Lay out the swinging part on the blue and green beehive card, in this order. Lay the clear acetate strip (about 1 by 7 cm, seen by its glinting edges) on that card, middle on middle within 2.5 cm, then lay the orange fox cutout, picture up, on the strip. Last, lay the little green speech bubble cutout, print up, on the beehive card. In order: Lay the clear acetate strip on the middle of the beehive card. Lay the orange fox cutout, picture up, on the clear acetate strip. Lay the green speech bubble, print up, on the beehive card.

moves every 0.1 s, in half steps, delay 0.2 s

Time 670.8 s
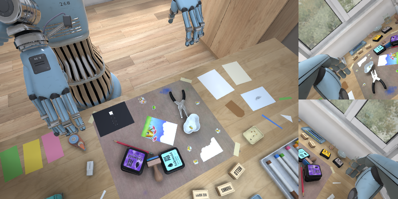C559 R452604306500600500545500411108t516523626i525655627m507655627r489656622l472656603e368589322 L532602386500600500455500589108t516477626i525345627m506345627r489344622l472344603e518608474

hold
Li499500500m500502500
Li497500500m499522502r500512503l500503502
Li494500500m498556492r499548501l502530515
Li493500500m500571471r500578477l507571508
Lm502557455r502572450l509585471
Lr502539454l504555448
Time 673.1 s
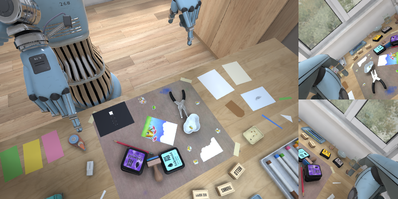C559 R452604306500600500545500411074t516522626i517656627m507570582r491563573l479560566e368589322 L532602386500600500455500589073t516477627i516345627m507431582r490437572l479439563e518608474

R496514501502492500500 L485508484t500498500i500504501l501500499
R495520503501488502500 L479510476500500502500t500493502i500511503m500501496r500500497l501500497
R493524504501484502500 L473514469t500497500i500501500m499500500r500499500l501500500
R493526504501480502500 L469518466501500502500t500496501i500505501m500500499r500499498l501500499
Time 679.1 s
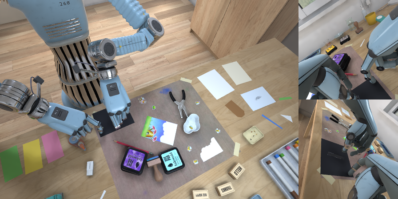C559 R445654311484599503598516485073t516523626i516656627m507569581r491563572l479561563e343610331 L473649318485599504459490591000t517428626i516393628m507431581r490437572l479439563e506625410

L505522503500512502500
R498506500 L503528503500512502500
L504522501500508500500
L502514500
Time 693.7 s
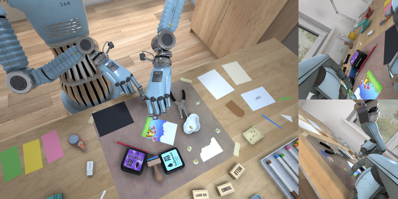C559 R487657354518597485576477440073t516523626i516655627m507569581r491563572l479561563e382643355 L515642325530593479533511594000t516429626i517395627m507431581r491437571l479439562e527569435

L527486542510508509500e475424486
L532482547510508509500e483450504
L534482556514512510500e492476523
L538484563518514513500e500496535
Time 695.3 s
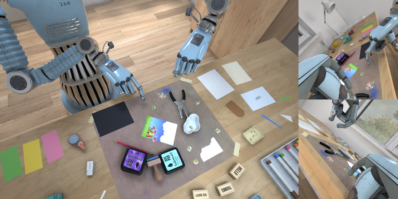C559 R487656354518597485576477440073t516523626i516655627m507569581r491563572l479561563e382643355 L535631363502600503555497583000t516428626i517394627m507431581r491437572l479439562e523552446

R527498509500496498500
R546498513500494500500
R561498519500492500500
R567494521500492500500e555482509
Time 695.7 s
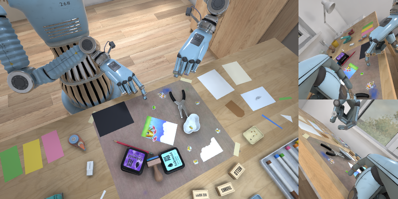C559 R490656355519597485577476441073t516523626i516655627m507569581r491563572l479561563e384643356 L535631363502600503555496583000t516428626i517394627m507431581r491437572l479439562e523552446

R559496519500492500500e550480508
R544496515e535486507
R526498511500496498500
R511498505
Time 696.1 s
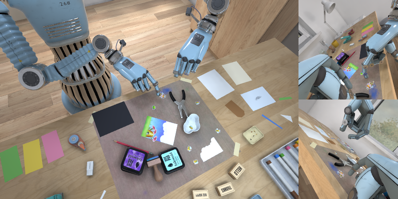C559 R502656359519597486580477445073t516523626i516655627m507569581r491563572l479561563e395640358 L536631363502600503555496583000t516428626i517394627m507431581r491437572l479439562e523552446

R502498500
hold
hold
R500506500
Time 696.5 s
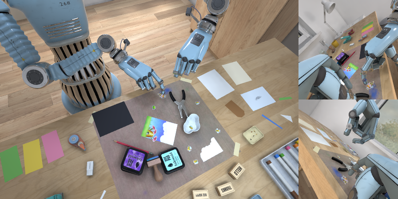C559 R507656360519597487581477447073t516523626i516655627m507569581r491563572l479561563e398639359 L535631363502600503555496583000t516428626i517394627m507431581r491437572l479439562e523552446

R500512500
R498516500
R498516500
R498514500
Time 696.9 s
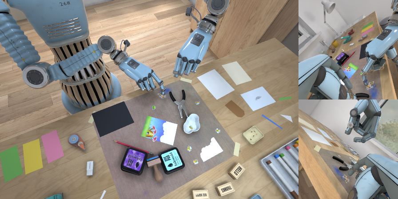C559 R507657360520597487581477447073t516523626i516655627m507569581r491563572l479561563e398639359 L535631363502600503555496583000t516428626i517394627m507431581r491437572l479439562e523552446

R500508500
hold
hold
hold
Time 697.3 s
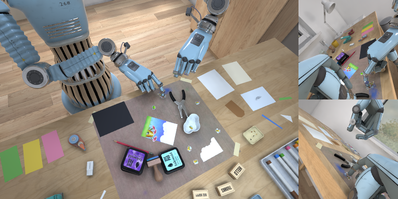C559 R507660360519597487581476447073t516523626i516655627m507569581r491563572l479561563e397640360 L535631363502600503555496583000t516428626i517394627m507431581r491437572l479439562e523552446

R498502501
hold
R500502500
R500504500
R498504501
R497502505500502498500
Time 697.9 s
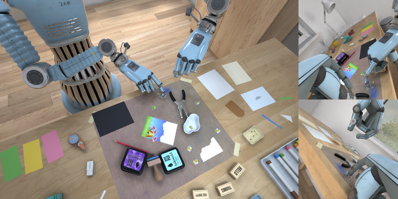C559 R507660360520597487581476447073t516523626i516655627m507569581r491563572l479561563e397640360 L535631363502600503555496583000t516428626i517394627m507431581r491437572l479439562e523552446

R494502509
R493504513500500500500
R492504515
R491502518500500500500i500498501
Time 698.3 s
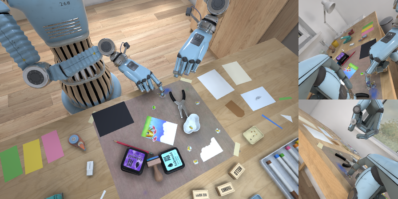C559 R506661362521597487581475446074t516523626i516656627m507569581r491563572l479561563e396641361 L535631363502600503555496583000t516428626i517394627m507431581r491437572l479439562e523552446

R491504520
R489504520i500497502
R489504520500500500500i500496502
R488504522
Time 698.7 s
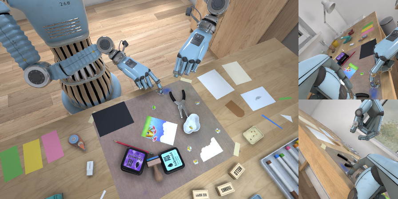C559 R505661365521597486580475446074t516523626i516657626m507569581r491563572l479561563e395643363 L535631363502600503555496583000t516428626i517394627m507431581r491437572l479439562e523552446

R490504522i500495502
R490504522
R489504520
R489504518i501495502
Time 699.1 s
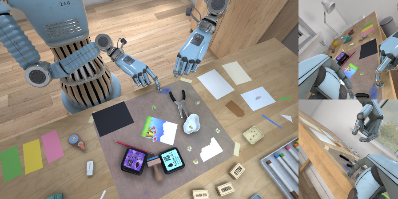C559 R502661370522596486580474446074t516523626i516657627m507569581r491563572l479561563e394645365 L535631363502600503555496583000t516428626i517394627m507431581r491437572l479439562e523552446

R491506518
R492506517i501495503
R492506515
R493506511i501494503
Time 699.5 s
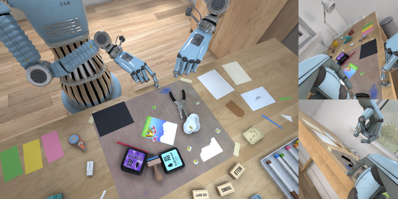C559 R500662374522596486580473446073t516523626i516656627m507569581r491563572l479561563e393646367 L535631363502600503555496583000t516428626i517394627m507431581r491437572l479439562e523552446

R494506507
R497506503
Ri500493502
hold
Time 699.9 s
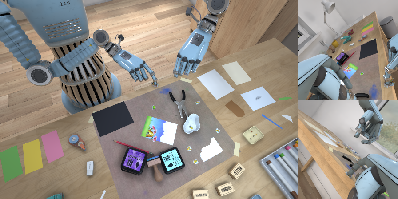C559 R499661376522596485580473446073t516523626i517656627m507569581r491563572l479561563e393647368 L535630363502600503555496583000t516428626i517394627m507431581r491437572l479439562e523552446

hold
Lt500501501i500498501m500500501
Lt500511503i499487503m499498507
Lt499526504i501477504m498480534
Ri500493503 Lt499539501i505467501m497437546
Lt501533498i505470499m500430534
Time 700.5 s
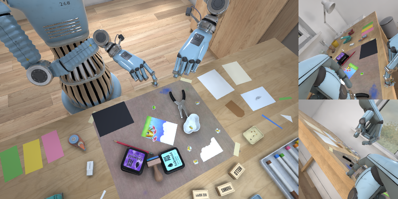C559 R499662376522596485580473446073t516523626i516656627m507569581r491563572l479561563e393647368 L535631363502600503555496583011t516435629i516386630m507430587r491437572l479439562e523552446

Lt501523496i506481498m500448510
Li505487497m502478499
Lt500505498m502484497
Lm501489498
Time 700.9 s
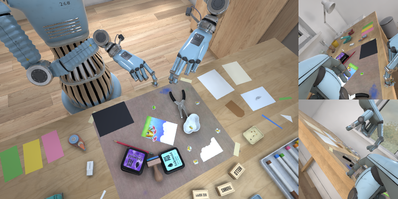C559 R499661376522596485580473446073t516523626i516656627m507569581r491563572l479561563e393647368 L535630363502600503555496583100t516472628i522352630m505360630r491437572l479439562e523552446

hold
R500502500 Lt500499500i500502500m500501500
R500496498 Lt500499500m500502500
R502492499 Lt500496500i500504500m500504500
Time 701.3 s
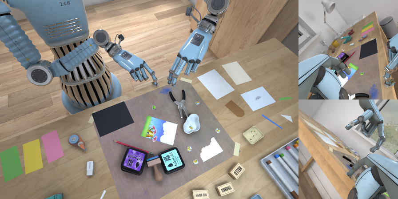C559 R499661376522596485580473446073t516523626i516655627m507569581r491563572l479561563e393647368 L535630363502600503555496583108t516476627i525345628m507345627r491437572l479439562e523552446

R502490499 Lt500498500i501500500m500501500r500500499
R500488498t500501500i500499500 Lt500498500i501502500m500503500r499500500
R502486499t500505501i500497501m500499498r499500497l501500498 Li500500499m500501500
R504490499498500500500t500509502i500491502m500499496r499499496l501500496 Lt500497500i500502500m500503500r500500498l501500499
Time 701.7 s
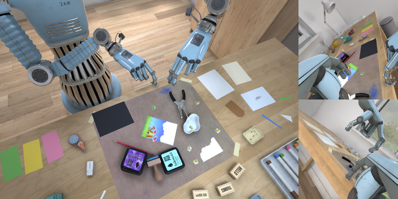C559 R500660375521597486580474446070t516523626i516649630m507569581r491563572l479561563e394646368 L535631363502600503555496583108t516473627i526348628m507348627r491437571l479439562e523552446

R504496499497500495500t500502500i500501498m500500501r500500501l501500500 Lt500496501i500504500m500505500r501500500l501500501
R502500499496500493500t500501499i500502497r500500502 Lt499497502i500505500
R502504499492500490500t500505499i500502499m500500501r500501501l501500501 Lt500496501i500504500m500505500r500500501
R502506499493500488500t500510503i500493502m500499496r500500497l500500497 Lt500494499i500504500m500505500
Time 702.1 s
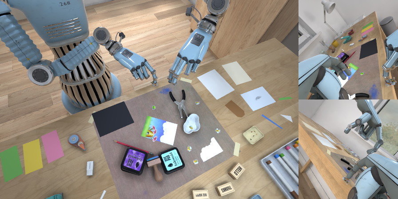C559 R501658375522596485580473446061t516529628i516644630m507568579r491562569l479561561e395646368 L536631363502600503555496583103t517471627i526351628m507352627r491437571l479439562e523552446

R502506500493500486500t500503500i500497499m500500501r500500501l501500500 Li500505500m500505500
R502506500491498485500t500502499m500500502 Lm500505500
R502506499489498485500i500499498l501500502 Li500505500m500504500
R502508499490500483500t500503499i500495501m500500499r499500499l500500499e487504501 Lt500490500i500505500m500505500
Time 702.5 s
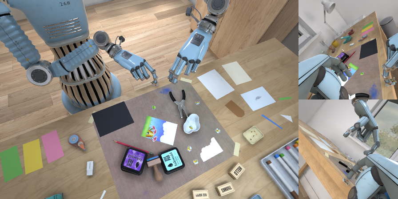C559 R502659375531593480577463448054t516535629i516643629m507568579r491563570l479561561e392648369 L535631363502600503555496583091t516466629i526357628m507359627r491437572l480439563e523552446

R502508499488500483500t500502499i500497500m500501500r499500500l501500500 Li500505500m500504500
R502508499488500483500t500503500i500496500l501500500 Lt500496500i500505500m500505500
R502508499488500483500i500497499m500500501l501500501 Lt500496500i500505500
R502506499488500481500t500508500i500496499 Lt500496500i500505500m500505500
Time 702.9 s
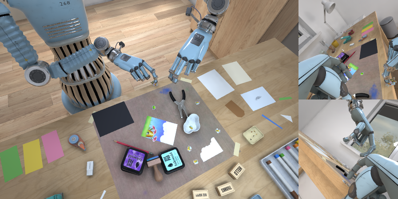C559 R503660374542587472572450452052t516536628i516640628m507569581r490562571l479561562e389649369 L535630363502600503555496583078t516458628i526363628m506364627r491437572l480439563e523552446

R502506499488500481500t500498499i500498500 Lt500495500i500504500
R504506499488500481500t500504501i500490501m500499497r500500497l501500498 Lt500495500i500505500m500505500
R504506499488500481500t500505500i500495500m499500500r500501500l501500500 Lt500495500
R504506499486500480500t500510501i500495500 Lt500495500i500505500m500505500
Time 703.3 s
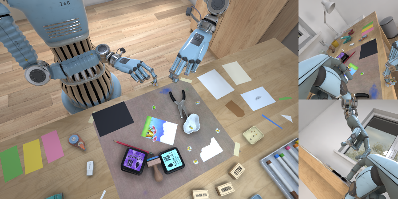C559 R505661373555576464563434458047t516539627i516635627m507569582r490563572l479561563e387650371 L535631363502600503555496583066t516453628i525370627m506370627r491437572l480439563e523552446

R504504499486500480500t500501500i500498500m500500499r500500499l501500500 Lt500499500i500501500m500501500
R504504499488500481500t500502500i500497500m501500500r500500501l501500500 Lt500497500i500502500m500502500r500500498l500500499
R502504499488500481500t500504500i500497500r500500501 Lt500499500i500501500r499500500
R502502499488500483500t499500500i500499500r500501500 Lt500497500i500502500m500502500r500500499
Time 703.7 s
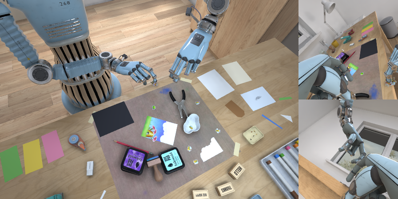C559 R506662373564564457554423465037t516546628i516629628m506569581r490563571l479561563e388651373 L535631363502600503555496583057t516448628i525375627m506375627r491437572l480439563e523552446

R504502499488500483500t500501500i500497500m500499498r500500497l501500498 Lt500497500i500503500m500503500r500500501l501500501
R504502499488500483500t500509500i500495500m500499500r500500499l501500500 Lt500495500i500505500m500505500
R504502499490500483500t500511500r500500501 Lt500495500i500505500m500505500
R502500499490500483500t499511499i500495500 Lt500496499i500505500m501505500
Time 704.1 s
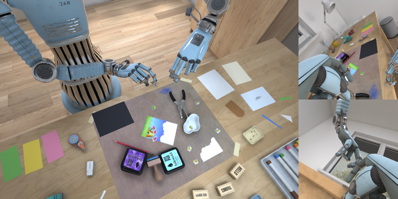C559 R507662372572550452542414472035t517546628i517626627m507569581r491563571l480561562e392650375 L535630363502600503555496583053t516446628i525377627m506377627r491437571l479439562e523552446

R502500500489500485500t499499500i500498500 Lt500496499i500505500m501505500
R502500499491500485500t499499500i500496500m500499497r499500497l500500498 Lt500496499i500505500m500505500
R502498499493500488500t499504500i500495500m500499500r499500500l501500500 Lt500495499i500505500m500505500
R502498500493500488500t499511499l501500501 Lt499495499i500505500m500505500
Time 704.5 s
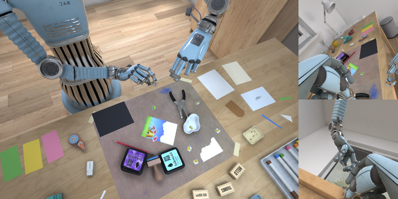C559 R508662372578535448529406481024t517555628i517620627m507569581r491563572l480561563e398649378 L535631363502600503555496583038t517439627i525384627m507384627r491437572l480439563e523552446

R502498500493500488500i499495500l501500501 Lt499495500i500505500m500505500
R502498500494500492500t499500500i500497500m500499499r500500499l501500499 Lt500495501i500505500m500505500
R500498500497500495500t499501499i500497500m500499500r500501500l501500500 Lt500495500i500505500m500505500
R500496500499500498500t499508501i500495500 Lt500495499i500505500m500505500
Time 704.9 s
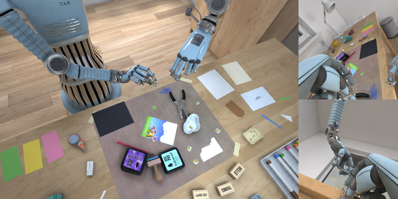C559 R509661372581524447521403487013t517562627i516614628m507570581r490563572l479561563e403647382 L535631363502600503555496583025t516432627i525391627m507390627r491437572l480439563e523552446

Rt499510500i500495500 Lt500497499i500504500m500504500
R500496500t499510498i500495500
R500496498t499505499i500499500
R500496498i500498499m500499498r500500497l501500498 Lt500500499
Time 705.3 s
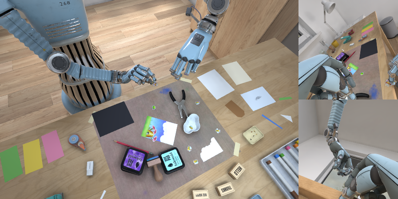C559 R509660372582523447519403488005t517568628i516609628m507569582r490563572l479561563e405646383 L535631363502600503555496583014t516426626i525396628m507396627r491437572l480439563e523552446

Ri500499500m500499500r500500499l501500500
Rt499499500i501497500m501500498r500500498l501500499
Ri500497500m501499496r500500497l501500497
Rt498499500m500501500r500500501l500500501
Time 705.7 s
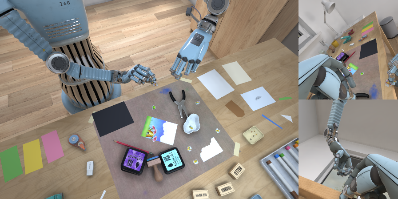C559 R509660371581523447519403488000t518573627i516608627m506568582r491563571l480561562e405646383 L535631363502600503555496583012t516425626i525397628m507397627r491437572l480439563e523552446

R498500500500500498500t498502499i499500500m500501500
R499498498499500496500t498504499i500499500m500501498r499500500l501500500
R499498498t498502499i500499500m501501500r500500501l501500501
R499498498t498502499i500497499m501500498r500500498l501500499
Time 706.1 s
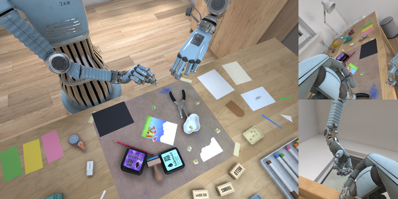C559 R509660371582522447518402488000t518575627i516606627m506568581r491563571l479561562e405646383 L535631363502600503555496583012t516425626i525397628m507397627r491437572l480439563e523552446

Rm501500496r500500497l501500497
Rt498503500i500496500m500501501r500500501l501500501
Ri500496501
Rt498503500
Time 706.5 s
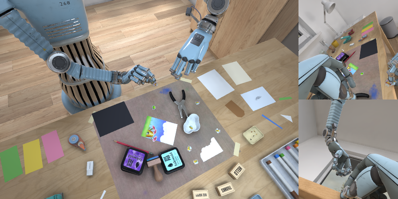C559 R509659371582521447517402488000t518577626i516605627m507568580r491562569l479561560e406646383 L535631363502600503555496583012t516425626i525397628m507397627r491437572l480439563e523552446

Rt498498499i501495500
Rt498504499i501495500
Rt498507498i500495500
Rt498498500i500495500
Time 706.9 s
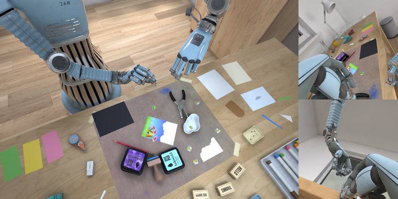C559 R509659371582521447517402488000t518577627i517602628m507569581r491563572l480560563e406646383 L535631363502600503555496583012t516425626i525397628m507397627r491437572l480439563e523552446

Rt498501500i501494500
Rt498506498
Rt498500500i501495500m500499500
Rt499506498m499499500
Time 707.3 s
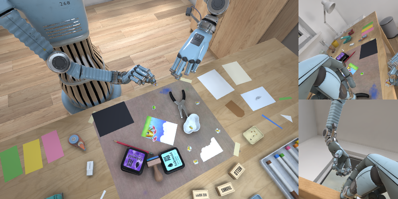C559 R509659371582521447517402488000t518577627i518597628m506570581r491563572l480560563e406646383 L535631363502600503555496583012t516425626i525397628m507397627r491437572l480439563e523552446

Rt499505499i501497499m500498500r499500499l500500499
Rt499509497i501493497m500498497r499500497l500500497
Rt499510496i501489496m501499496r500499496l501500496
Ri501489496r500500496l502500496
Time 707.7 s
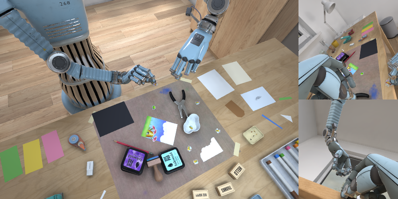C559 R509659371582521447517402488000t518580626i519595628m506571581r490563571l479561562e406646383 L535631363502600503555496583012t516425626i525397628m507397627r491437572l480439563e523552446

Rt499509497m501499496r500500496l501500496
R498500500500502500500m501499496r500500496l501500497
Rr500500496l500500497
R500502500500500500500m501499496r500500496l500500497
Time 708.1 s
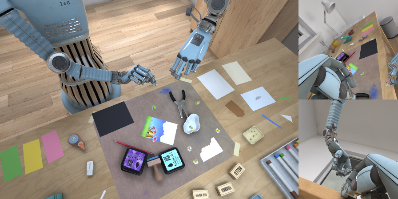C559 R509659371582521446517402489000t518582626i519593627m506571580r491562566l479561557e406646383 L535631363502600503555496583012t516425626i525397628m507397627r491437572l480439563e523552446

hold
Rr499500497l500501497
R500498500
R500496500r499501498l500501498
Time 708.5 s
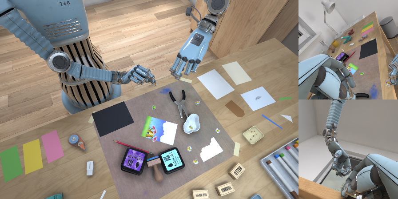C559 R509659371582520446517402489000t518582626i519594627m506571580r491562562l479561554e406646384 L535631363502600503555496583012t516425626i525397628m507397627r491437572l480439563e523552446

R498492500
R498484501
R498476501r500502499l501500499
R500468500
